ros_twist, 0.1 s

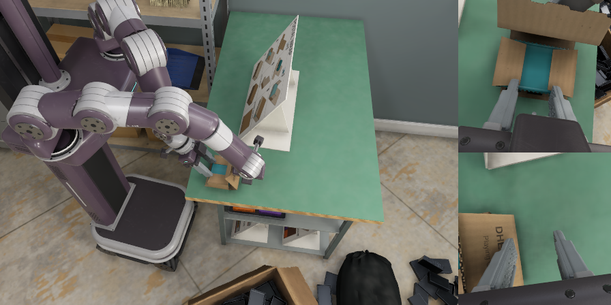R 532 2 37, -9 41 -91, 99 10 -5, 51. L 399 -8 36, 53 4 -84, 7 -100 -1, 44. Base. Camera 649 -587 1035, -17 54 -83, 96 26 -2

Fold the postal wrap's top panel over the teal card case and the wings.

right_twist: {linear: {x: -0.050, y: -0.005, z: 0.021}, angular: {x: 0.00, y: 0.00, z: 0.00}}
right_gripper: {position: 0.051}
left_twist: {linear: {x: 0.000, y: 0.000, z: 0.000}, angular: {x: 0.00, y: 0.00, z: 0.00}}
left_gripper: {position: 0.044}
cmd_vel: {linear: {x: 0.000, y: 0.000}, angular: {z: 0.00}}
